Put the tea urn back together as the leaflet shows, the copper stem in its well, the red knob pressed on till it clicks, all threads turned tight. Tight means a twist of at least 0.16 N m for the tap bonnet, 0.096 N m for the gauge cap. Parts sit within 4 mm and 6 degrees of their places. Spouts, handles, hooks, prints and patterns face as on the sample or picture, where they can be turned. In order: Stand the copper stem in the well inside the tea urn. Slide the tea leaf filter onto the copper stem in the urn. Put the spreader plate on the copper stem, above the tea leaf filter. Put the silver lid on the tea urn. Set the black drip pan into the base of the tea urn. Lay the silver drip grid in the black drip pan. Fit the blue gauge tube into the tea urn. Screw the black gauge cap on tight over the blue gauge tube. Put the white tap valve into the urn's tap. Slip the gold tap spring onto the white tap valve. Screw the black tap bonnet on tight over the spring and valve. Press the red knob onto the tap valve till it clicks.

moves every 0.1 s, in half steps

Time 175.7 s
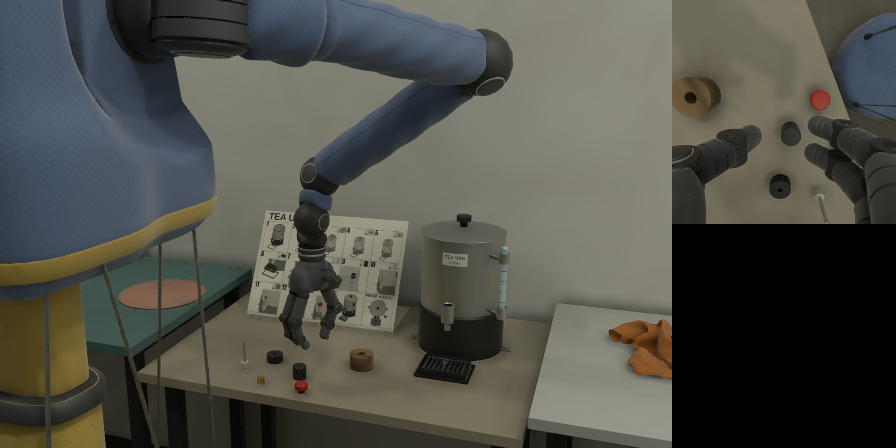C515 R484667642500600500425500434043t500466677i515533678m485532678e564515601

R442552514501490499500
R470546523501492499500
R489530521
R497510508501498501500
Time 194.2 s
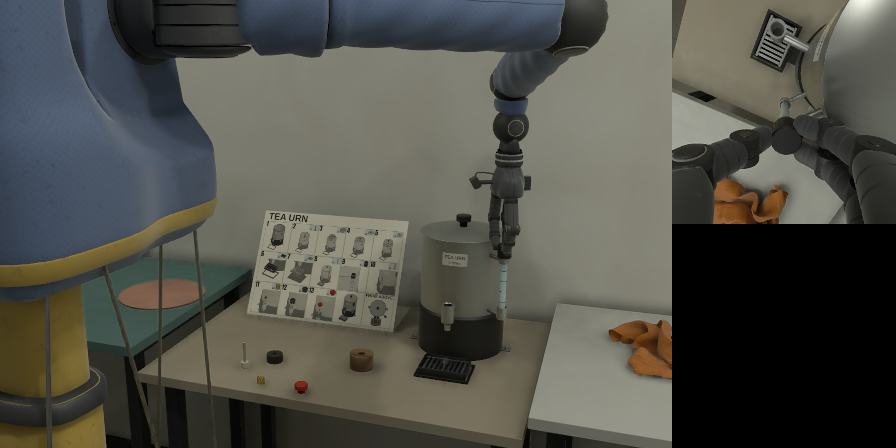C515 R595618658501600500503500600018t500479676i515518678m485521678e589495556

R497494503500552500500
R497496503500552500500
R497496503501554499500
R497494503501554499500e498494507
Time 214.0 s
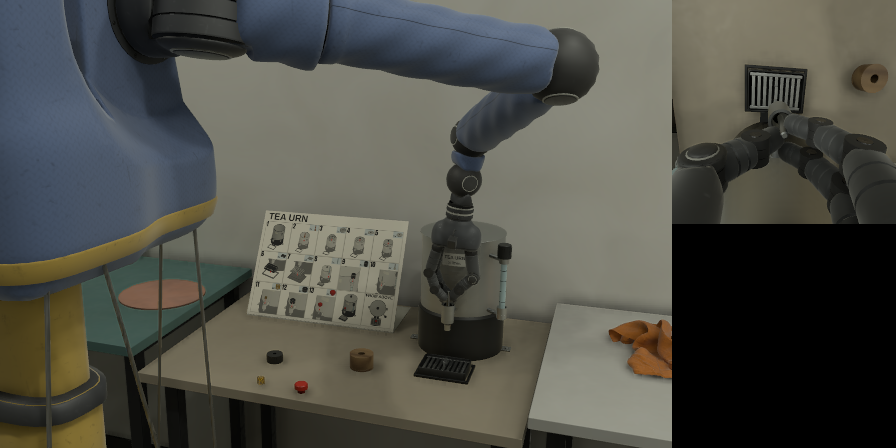C515 R564646656491600504406491534000t500489676i515509677m485505678e587515555

Rt500503499i500496499
Rm500499499
Rt500504498i500495498m500498499
Rt500504498i500494498
R497496500t500505498i500493498m500497499
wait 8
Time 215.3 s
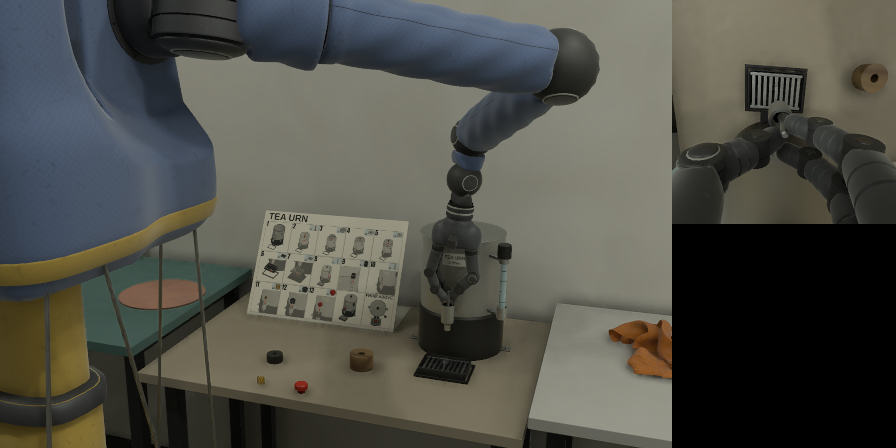C515 R564646656491600504406491534000t500490676i515509678m485504676e587515555

R497498500500502500500t500502499i500497499m500499500
R497498500500504500500t500499500i500501500m500501500
R499500499500504500500t500498500i500502500m500502500
R499498499500504500500t500497500i500503500m500503500
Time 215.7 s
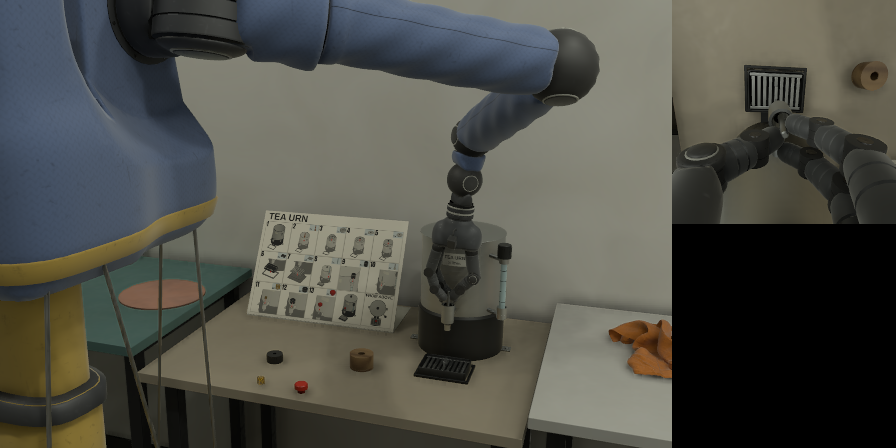C515 R564646656491600504407491537000t500488676i515511678m485505677e587515555

Rt500496500i500504500m500504500
R496490498t500491500i500509500m500512501
R496470498t500485500i500515500m500520501
R494448500t500488501
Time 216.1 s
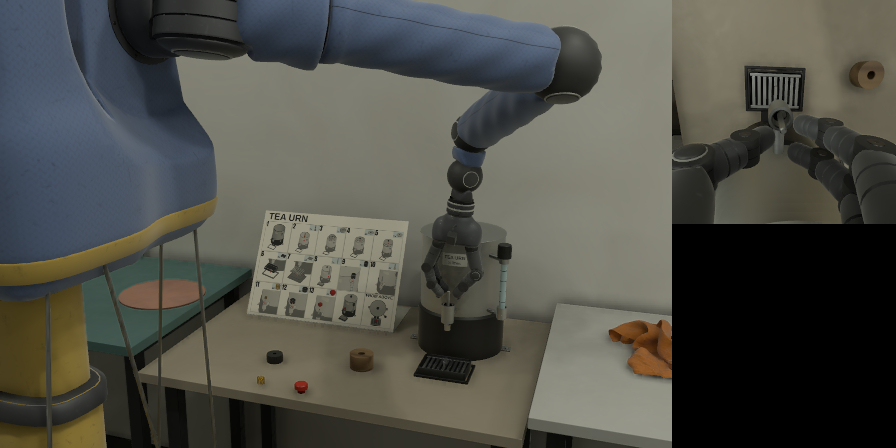C515 R564644656491600504408490537014t500480676i515518678m485514677e587514554

R483436497t500492501m500512501
R466442493499498499500
R437472491
R411506487497498500500e492510524
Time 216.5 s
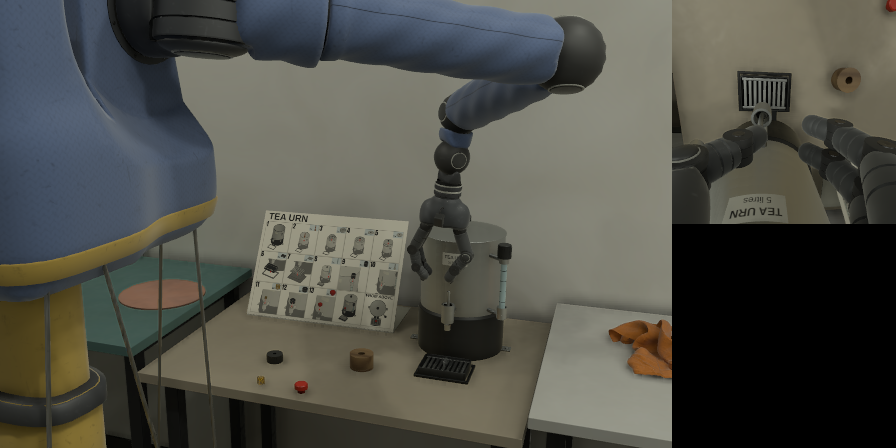C515 R554634654492600504407491536032t500472677i515527678m485526678e588510553

R400528484497498500500m500501500e489520527
R401530486e488528525
R401532483e486530526
R400532481497498500500
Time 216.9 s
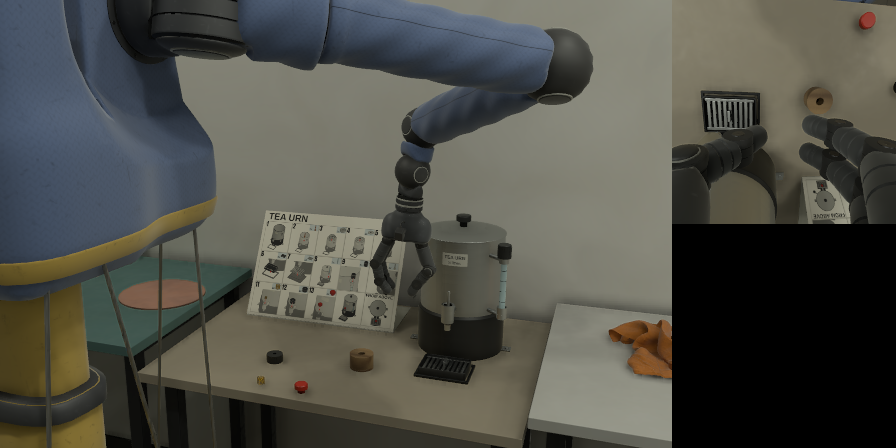C515 R534641651493600503407492536032t500472677i515527678m485527678e586515559

R403532484
R401534483500498500500
R403534484500498500500
R404534483
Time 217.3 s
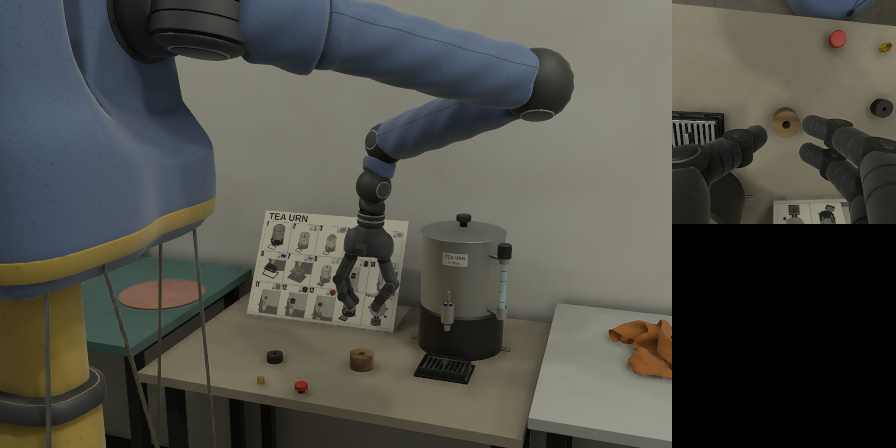C515 R513649648493600502406493534032t500472677i515527678m485527678e581522567

R403534484499498499500e473534544
R403534484e469534549
R404534486499498499500e467536547
R404536483
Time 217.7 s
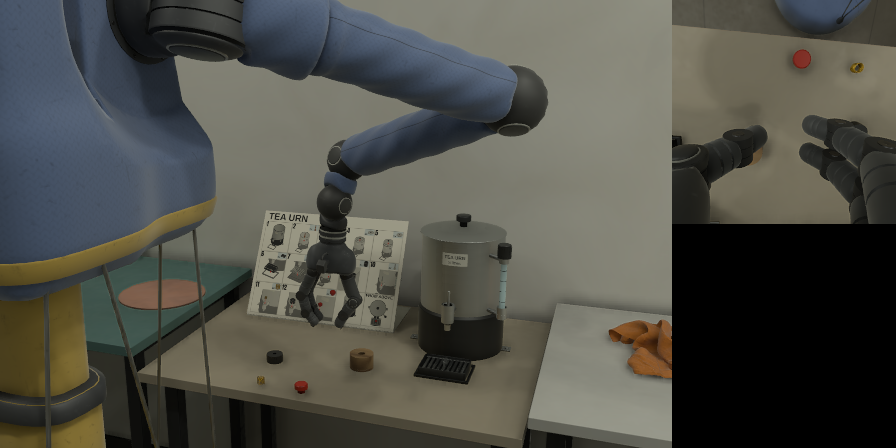C515 R492657645494600501406494533032t500472677i515527678m485527678e574530578

R403536484500498500500
R403536484499498501500
R403538484
R407540486499498499500
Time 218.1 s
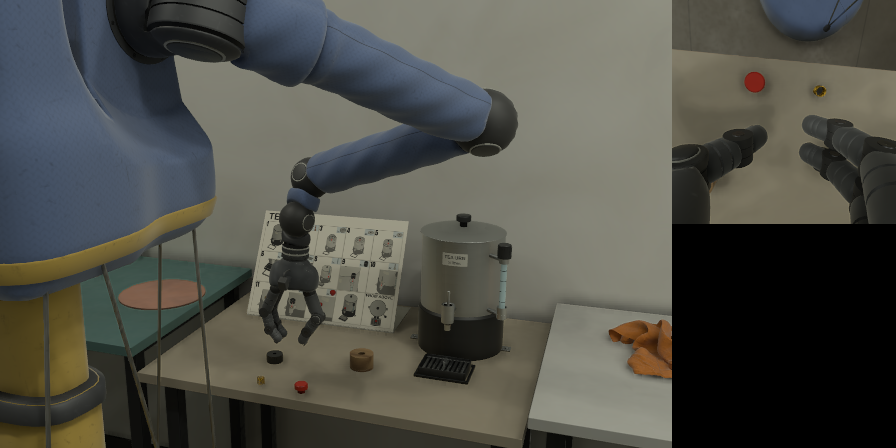C515 R472666642494600500406494532032t500472677i515527678m485527678e565541588

R411542485e448546544
R421542486e452540537
R445544488500498500500
R473540495
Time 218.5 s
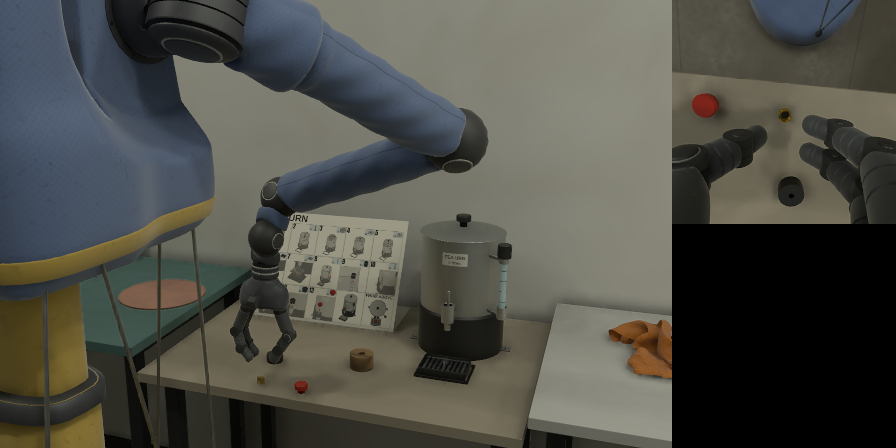C515 R458676640495600499405495531032t500472677i515527678m485527678e554550596

R490526498
hold
hold
hold
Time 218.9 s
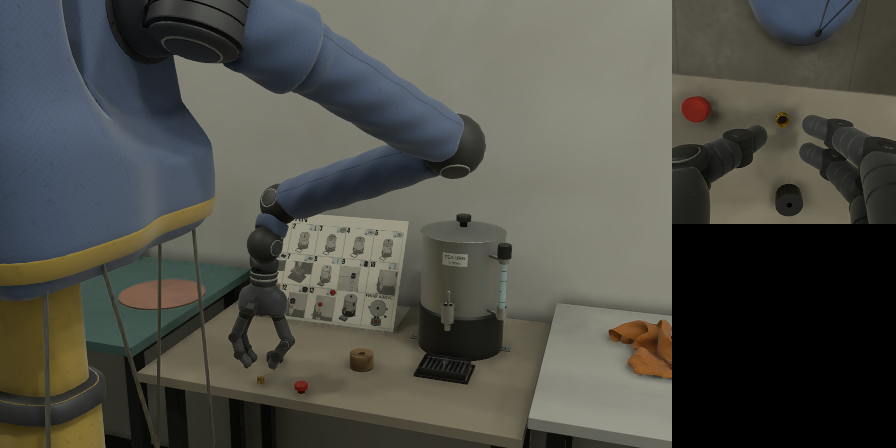C515 R457678639494600499405495531032t500472677i515527678m485527678e553553596

R499520501t500505500i500496500m500496500
R500542503t500506500i500495500m500495500
R499542501i500495500m500495500
R497528500t500506500i500495500m500495500
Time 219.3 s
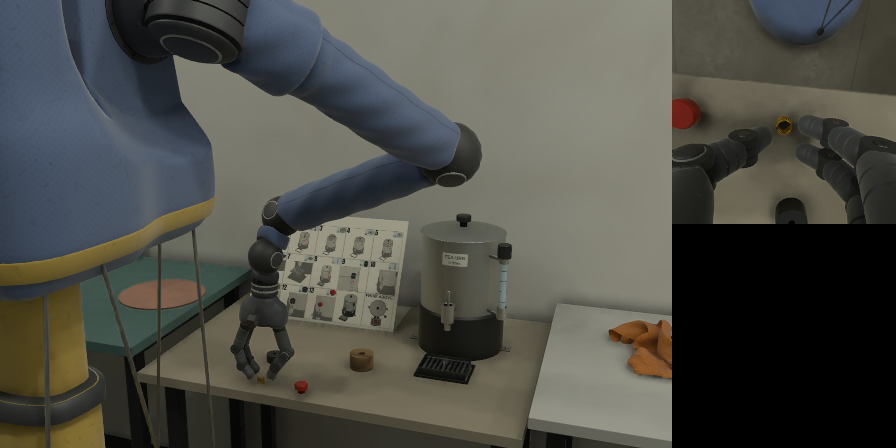C515 R458686640495600499405495531022t500477677i515522678m485522678e551556595

R497514500t500506500i500495500m500495500
Rt500506500i500495500m500495500
Rt500506500i500495500m500495500
Rt500506500i500495500m500495500
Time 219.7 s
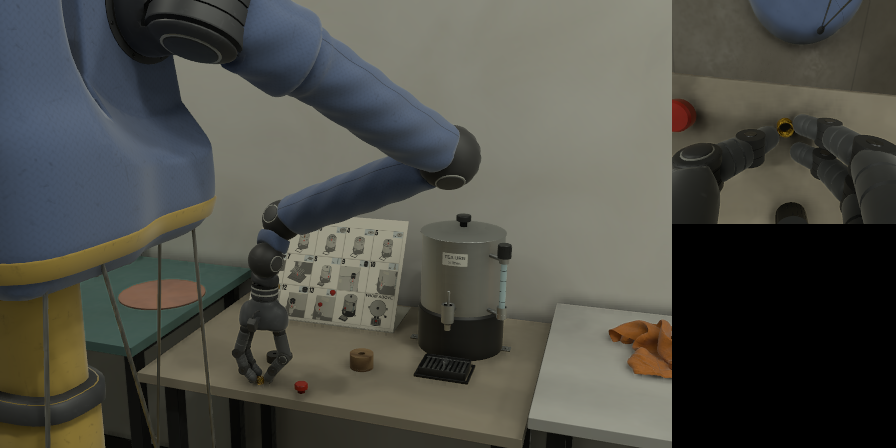C515 R458687640495600499405495531010t500484677i515517678m485517678e550558595

Rt500506500i500495500m500495500
Rt500500499i500500499m500495500
Rt500499499i500500499m500495500
Rm500495500
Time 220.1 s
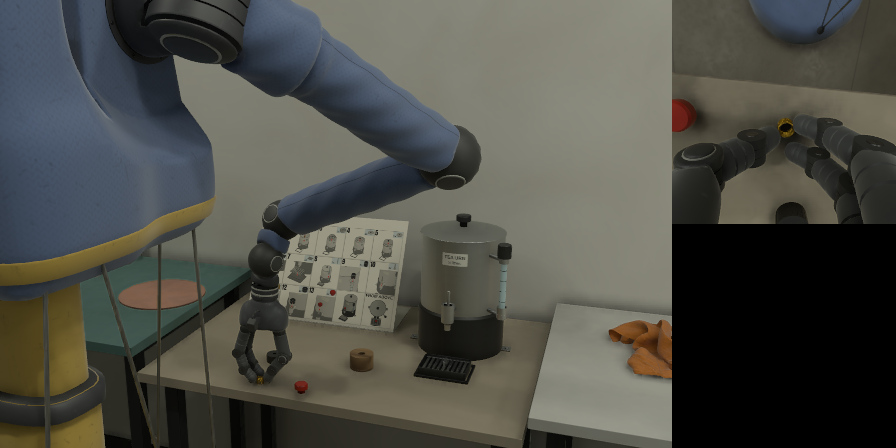C515 R458687640494600499405495531007t500484677i515518678m485511678e551558595

Rt500501500m500498500
Rt500505499i500497499m500499499
Rt500507497i500495498m500498498
Rt500509497i500493498m500496498
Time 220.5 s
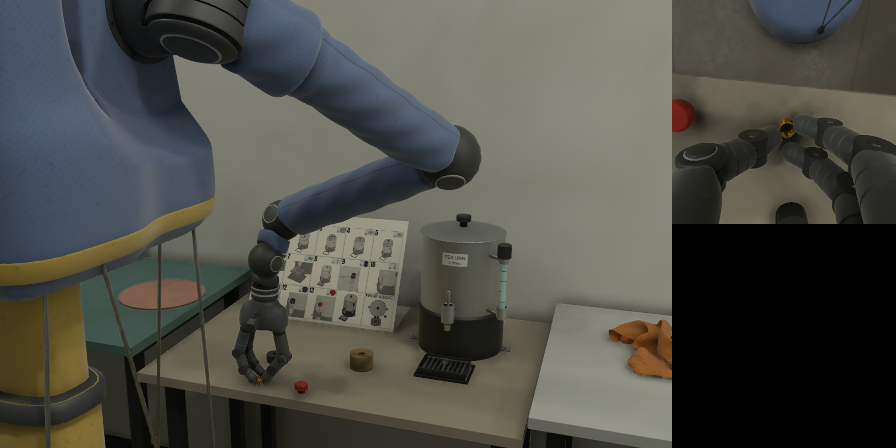C515 R458687640494600499405495531004t500486676i515518678m485509677e551558595

R499494499t500507497
R499476499i500492498
R501454501i500491497e515472505
R520440503e527458499
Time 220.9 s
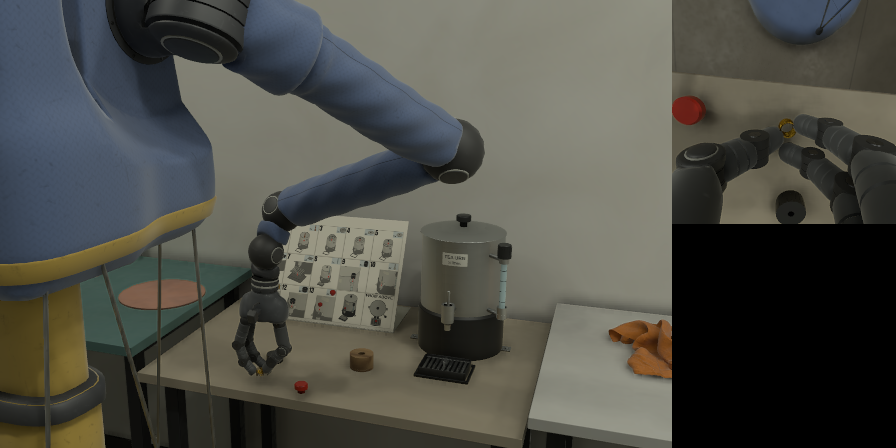C515 R458681640494600500405495531001t500488676i515518678m485506676e552555595

R545438507e540452484
R569442509e550450469
R582446511499502501500e553446463
R590450514
